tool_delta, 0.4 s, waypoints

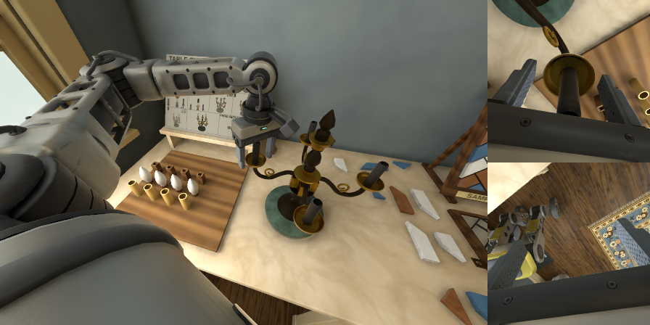R 439 70 -145, 0 100 0, 80 0 -60, 110. L 33 296 327, 1 100 0, -88 1 -47, 75. Base. Head 36 44. Camera 510, 0 69 72, 100 0 0

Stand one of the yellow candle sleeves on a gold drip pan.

R500500500 L495503485
